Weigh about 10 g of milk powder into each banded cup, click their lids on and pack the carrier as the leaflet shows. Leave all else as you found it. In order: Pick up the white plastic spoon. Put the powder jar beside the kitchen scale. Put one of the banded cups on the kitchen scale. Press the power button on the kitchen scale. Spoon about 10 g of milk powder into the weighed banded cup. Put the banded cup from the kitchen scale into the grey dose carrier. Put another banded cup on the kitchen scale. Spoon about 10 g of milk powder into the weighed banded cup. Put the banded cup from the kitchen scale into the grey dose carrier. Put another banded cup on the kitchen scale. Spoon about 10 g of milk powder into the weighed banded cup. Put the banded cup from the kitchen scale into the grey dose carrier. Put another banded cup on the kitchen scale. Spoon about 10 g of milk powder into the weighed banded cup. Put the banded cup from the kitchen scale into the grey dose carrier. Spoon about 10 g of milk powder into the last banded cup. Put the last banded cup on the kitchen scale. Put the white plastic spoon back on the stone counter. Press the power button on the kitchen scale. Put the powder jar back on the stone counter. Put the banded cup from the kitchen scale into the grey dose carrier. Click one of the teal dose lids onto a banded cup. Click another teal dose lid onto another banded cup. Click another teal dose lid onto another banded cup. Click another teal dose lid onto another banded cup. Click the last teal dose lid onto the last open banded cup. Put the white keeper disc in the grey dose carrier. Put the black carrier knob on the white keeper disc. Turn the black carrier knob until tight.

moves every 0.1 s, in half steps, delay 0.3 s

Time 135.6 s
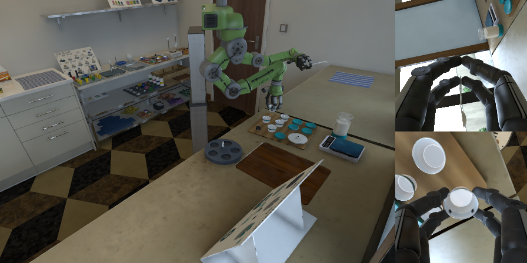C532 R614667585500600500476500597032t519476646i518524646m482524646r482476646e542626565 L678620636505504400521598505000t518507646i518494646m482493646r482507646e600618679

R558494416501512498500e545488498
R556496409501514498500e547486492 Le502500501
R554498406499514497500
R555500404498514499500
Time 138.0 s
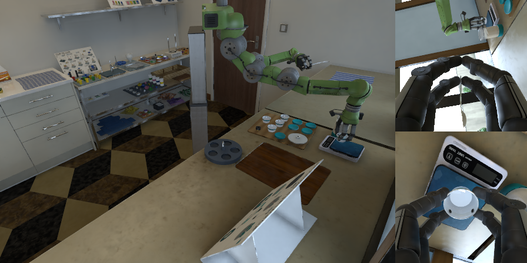C532 R674667494500600500525500597032t519476646i518524646m482524646r482476646e606602531 L678620636505504400521598505000t518507646i518494646m482493646r482507646e599618679

R499498502
R499498504
hold
hold
hold
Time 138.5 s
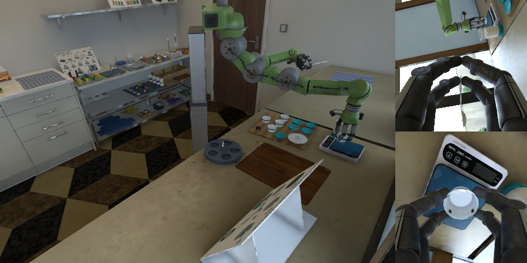C532 R675667494500600500525500597032t519476646i518524646m482524646r482476646e606602531 L678620636505504400521598505000t518507646i518494646m482493646r482507646e600618679

R496506499
R496514499
R496520499
R498520499499498497500
R497518501
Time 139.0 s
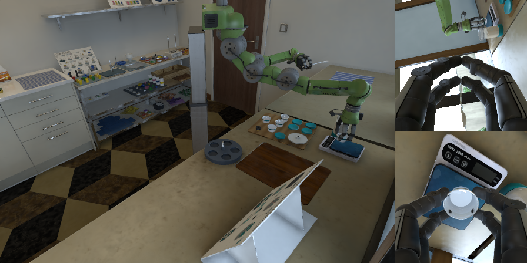C532 R674668494500600500525500597032t519476646i518524646m482524646r482476646e606602530 L678620636505504400521598505000t518507646i518494646m482493646r482507646e600618679

R495514503500500500500t500504499i500493498m500494498r500506498
R495508503t500501500i500498500m500498500r500502500
Rt500499500i500501500m500501500r500499500
Ri500502500r500499500
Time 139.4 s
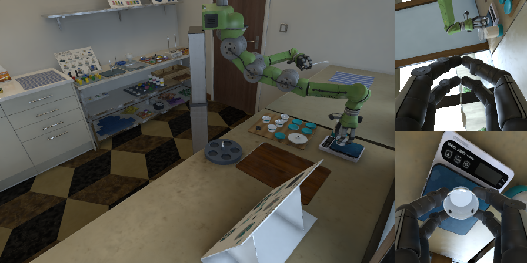C532 R675673494500600500524500597032t519476646i518524646m482524646r482476646e606604530 L678620636505504400521598505000t518507646i518494646m482493646r482507646e600618679

Rt500498500i500502500m500502500r500498500
Rt500497500i500502500m500503500r500498500
Rt500494500i500505500m500506500r500494500
Rt500493500i500507500m500508500r500492500
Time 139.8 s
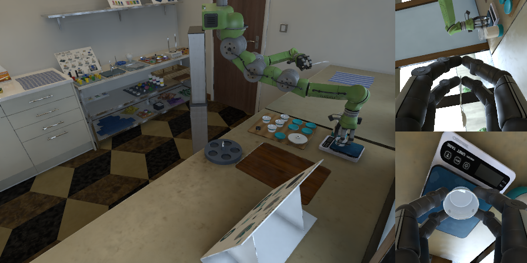C532 R674674494500600500524500597035t519475646i518526646m482525646r482475646e606604530 L678620636505504400521598505000t518507646i518494646m482493646r482507646e600618679

hold
Rt500497500i500504500
hold
hold
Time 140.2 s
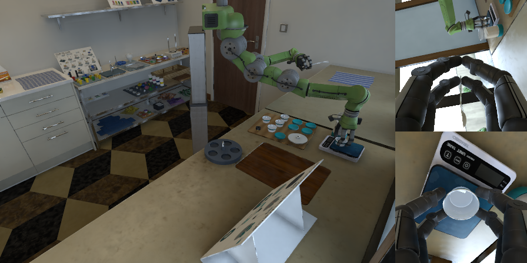C532 R675674494500600500524500597049t519467646i518532646m482533646r482468646e606604530 L678620636505504400521598505000t518507646i518494646m482493646r482507646e600618679

hold
hold
hold
R495496503
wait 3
R496488501
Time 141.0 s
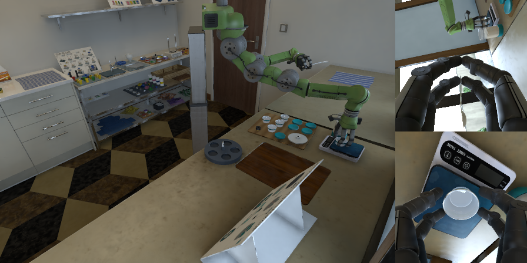C532 R674674494500600500524500597052t519466646i518534646m482534646r482466646e606604530 L678620636505504400521598505000t518507646i518494646m482493646r482507646e600618679

R496478501
R495464503
R497456503
R497460503
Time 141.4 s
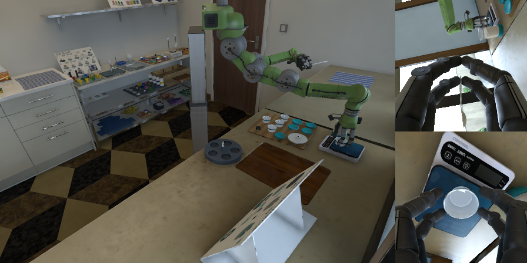C532 R674671494500600500524500597052t519466646i518534646m482534646r482466646e606604530 L678620636505504400521598505000t518507646i518494646m482493646r482507646e600618679

R497472503
R497486501
hold
R496498501
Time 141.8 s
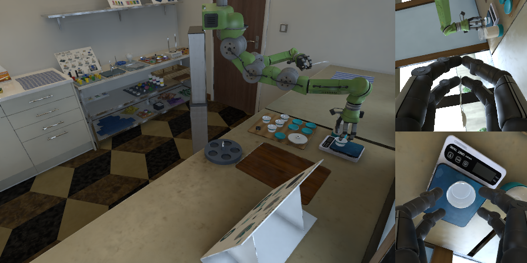C532 R674664494500600500524500597052t519466646i518534646m482534646r482466646e606601531 L678620636505504400521598505000t518507646i518494646m482493646r482507646e600618679

hold
Rt499500501i500501501
Rt499507503i500496502m500496502r500504502
Rt500530504i500490506m500490506r500509506
Rt500551497i500480508m500480509r500519509
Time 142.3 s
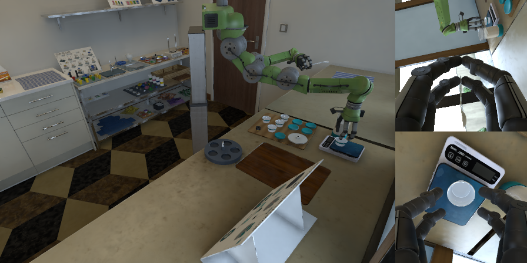C532 R674664494500600500524500597052t519466646i518534646m482534646r482466646e606601531 L678620636505504400521598505000t518507646i518494646m482493646r482507646e600618679

Rt500563483i500479507m500479507r500521507
Ri500484503m500484503r500516503
Rt500524486i500489500m500492500r500509500
Rt500518487i500486499m500494499r500506499
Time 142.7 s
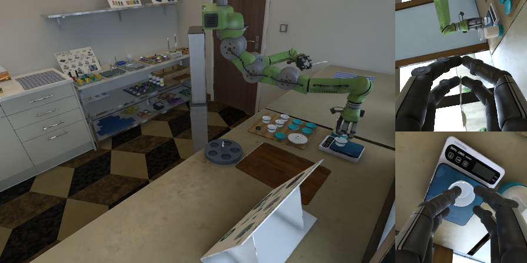C532 R674664494500600500524500597000t518513647i518523656m482521656r482479656e606601531 L678620636505504400521598505000t518507646i518494646m482493646r482507646e600618679

Rt498510492i500481496m500494497r500506497
Rt492499497i500472484m500492485r500508486
Rt486486500i500475465m500497467r500506467
Rt485484500i500485455m500501459r500497458
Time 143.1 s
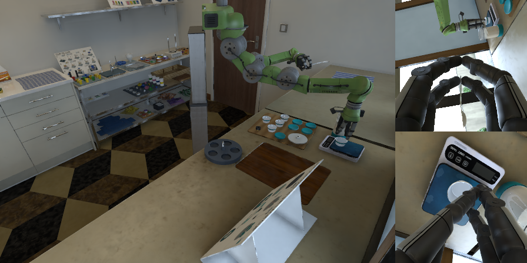C532 R674663494500600500524500597000t518521645i518530658m482510655r482490655e606601531 L678620636505504400521598505000t518507646i518494646m482493646r482507646e600618679

Rt491485501i500491464m500504469r500495466
Rt497493500m500503481r500494481
Rt498494500i500505497m500504493r500496497
Ri500502497m500503496r500498498
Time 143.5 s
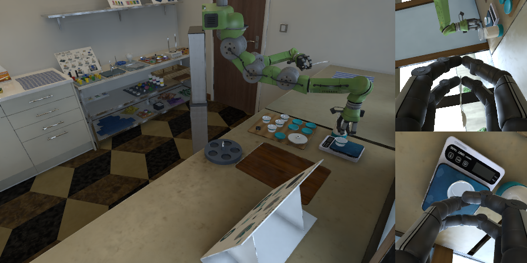C532 R674664494500600500524500597000t502504645i518509616m482507616r482492616e606601531 L678620636505504400521598505000t518507646i518494646m482493646r482507646e600618679

R495498503t499498501i500501496
R485496508498502499500t500501500i500499496
R471496511498504499500e479516512 Le504500501
R453504520500506500500t500501500
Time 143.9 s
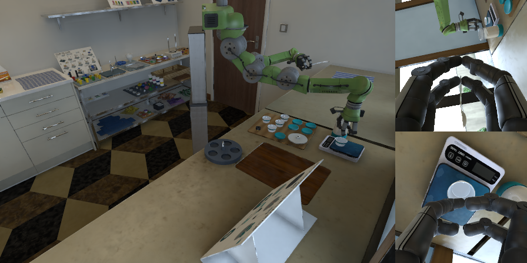C532 R674664494500600500524500597000t501498646i518513611m482511608r482489609e606601531 L678620636505504400521598505000t518507646i518494646m482493646r482507646e600618679

R442512527500508500500t499500501i500499499
R452520524502508501500
R472520514502506501500t500500501
R488514504
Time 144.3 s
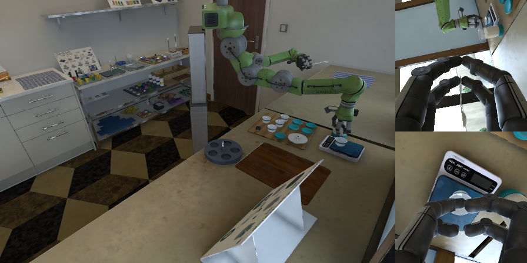C532 R666665498501600499529501596000t500500646i518512609m482512608r482489609e597609535 L678620636505504400521598505000t518507646i518494646m482493646r482507646e600618679

hold
hold
hold
hold
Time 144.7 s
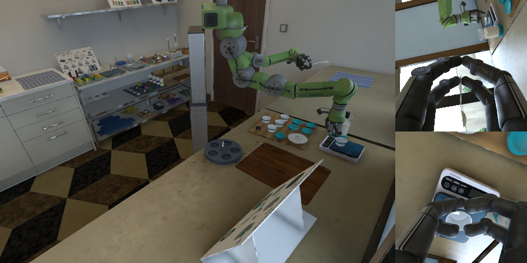C532 R662668499501600500531500595000t500500647i518511608m482512608r482489609e594612536 L678620636505504400521598505000t518507646i518494646m482493646r482507646e600618679

R497508503
R497522503
R497532501499500502500
R498534499
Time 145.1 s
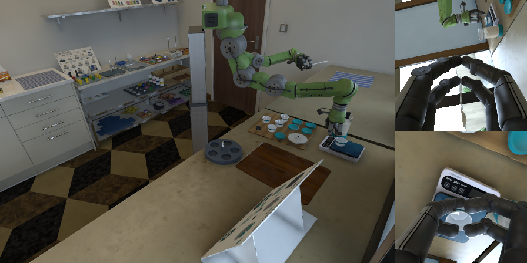C532 R662668499500600500531500595000t500500647i518511608m482512608r482489609e594612536 L678620636505504400521598505000t518507646i518494646m482493646r482507646e600618679

R498528499
R497520501
R497514501
R497512501
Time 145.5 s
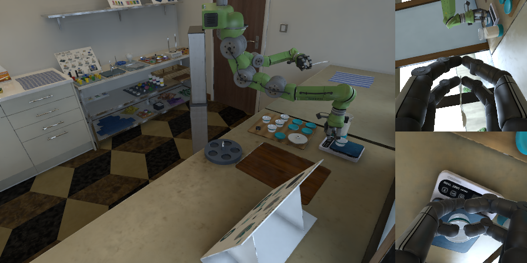C532 R662676499499600500531500595000t500500647i518511608m482512608r482489609e594615536 L678620636505504400521598505000t518507646i518494646m482493646r482507646e600618679

R497504501
hold
R497492501
R497480501
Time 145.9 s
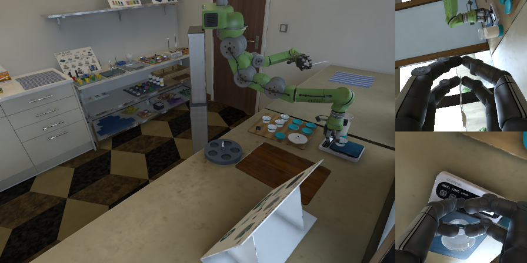C532 R662678499500600500531500595000t500500647i518511608m482512608r482489609e594615536 L678620636505504400521598505000t518507646i518494646m482493646r482507646e600618679

R497462501
R497448501
R497454501
R497468501
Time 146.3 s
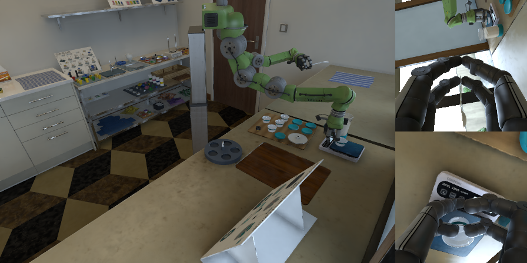C532 R662674499500600500531500595000t500500647i518511608m482512608r482489609e594614537 L678620636505504400521598505000t518507646i518494646m482493646r482507646e600618679

R497484501
hold
hold
hold
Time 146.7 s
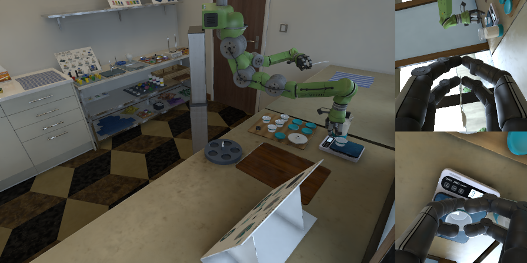C532 R662667499500600500531500595000t500500647i518511608m482512608r482489609e595612536 L678620636505504400521598505000t518507646i518494646m482493646r482507646e600618679

hold
B499501498
B495503490
B490506478
Rm500499500 B484509467
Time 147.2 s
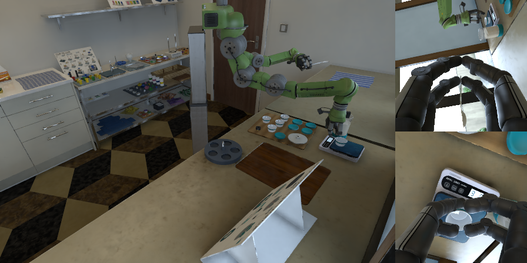C532 R662667499500600500531500595000t500500647i518511608m482512608r482489609e594612536 L678620636505504400521598505000t518507646i518494646m482493646r482507646e600618679

B478512457
B473515447
B470518438
B467519432
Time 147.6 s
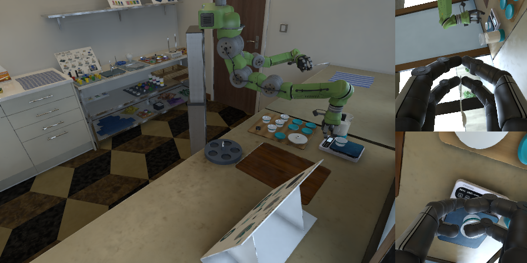C532 R648668492499600500538500592000t500500647i518511608m482511608r482489609e580612534 L675620627497505400521598504000t518507646i518494646m482493646r482507646e598619675

B465521427
B463522423
B463523422
B462523422
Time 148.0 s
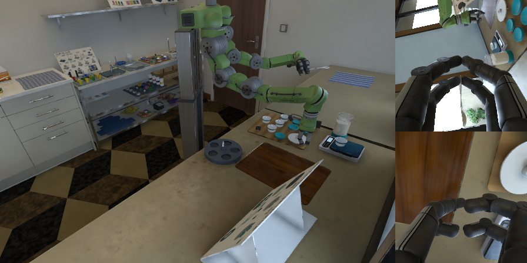C532 R609667479500600500555500583000t500500647i518511608m482511608r482489609e549612533 L660620607478504402522598500000t518507646i518494646m482493646r482507646e596618668

B463522424
B465521427
B468519433
B471517440
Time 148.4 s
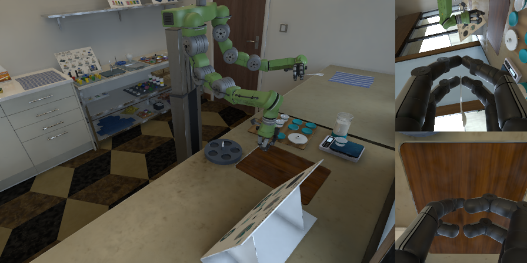C532 R559667474500600500573500568000t500500647i518511608m482511608r482489609e514612540 L639620586456505410521598494000t518507646i518494646m482493646r482507646e591618660

B475514448
B479512457
B484509468
B489505479
